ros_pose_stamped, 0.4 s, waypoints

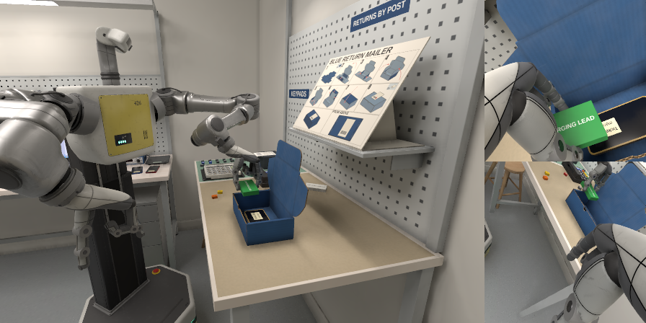R 524 -400 140, 0 0 -100, 17 99 0, 67, tips 9 -6 134, 16 107 135, 7 47 80, -11 43 72. L 601 64 110, 14 -12 -98, -71 -70 -2, 36, tips 12 -10 134, 16 -76 135, 7 -48 68, -11 -47 60. Base. Camera 944 -660 425, -44 86 -28, 89 45 -2
right_pose: {position: {x: 0.5236, y: -0.3996, z: 0.1399}, orientation: {x: -0.086, y: -0.996, z: 0.001, w: 0.000}}
right_gripper: {position: 0.0669}
right_thumb: {thumb_x: 0.0094, thumb_y: -0.0060, thumb_z: 0.1336}
right_index: {index_x: 0.0165, index_y: 0.1075, index_z: 0.1354}
right_middle: {middle_x: 0.0068, middle_y: 0.0468, middle_z: 0.0804}
right_ring: {ring_x: -0.0106, ring_y: 0.0432, ring_z: 0.0716}
left_pose: {position: {x: 0.6009, y: 0.0644, z: 0.1096}, orientation: {x: 0.918, y: -0.386, z: 0.090, w: 0.026}}
left_gripper: {position: 0.0358}
left_thumb: {thumb_x: 0.0120, thumb_y: -0.0103, thumb_z: 0.1337}
left_index: {index_x: 0.0164, index_y: -0.0762, index_z: 0.1354}
left_middle: {middle_x: 0.0069, middle_y: -0.0482, middle_z: 0.0680}
left_ring: {ring_x: -0.0108, ring_y: -0.0469, ring_z: 0.0602}
base: {forward: 0.0000, left: 0.0000, turn_left: 0.000}

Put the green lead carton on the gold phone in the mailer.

right_pose: {position: {x: 0.5236, y: -0.3994, z: 0.1399}, orientation: {x: -0.086, y: -0.996, z: 0.001, w: 0.000}}
right_gripper: {position: 0.0667}
right_thumb: {thumb_x: 0.0093, thumb_y: -0.0056, thumb_z: 0.1332}
right_middle: {middle_x: 0.0068, middle_y: 0.0471, middle_z: 0.0798}
right_ring: {ring_x: -0.0106, ring_y: 0.0435, ring_z: 0.0710}
left_pose: {position: {x: 0.6497, y: 0.0122, z: 0.1088}, orientation: {x: 0.911, y: -0.389, z: 0.127, w: 0.056}}
left_gripper: {position: 0.0204}
left_thumb: {thumb_x: 0.0110, thumb_y: -0.0203, thumb_z: 0.1337}
left_index: {index_x: 0.0173, index_y: -0.0673, index_z: 0.1338}
left_middle: {middle_x: 0.0069, middle_y: -0.0480, middle_z: 0.0680}
left_ring: {ring_x: -0.0108, ring_y: -0.0470, ring_z: 0.0602}
